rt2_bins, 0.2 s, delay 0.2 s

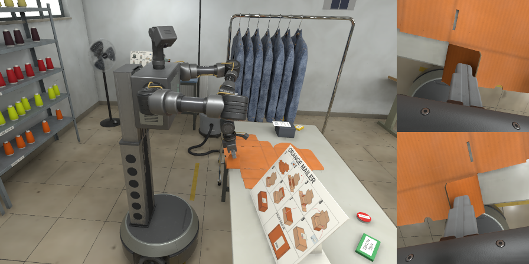R 472 -110 72, 25 16 -95, 6 -99 -14, 0. L 457 99 71, 27 -12 -96, 7 -99 14, 0. Base. Camera 377 -1264 795, -8 89 -45, 99 10 2

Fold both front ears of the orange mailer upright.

0 127 137 116 132 128 128 255 129 119 116 125 129 128 254 128 128 128
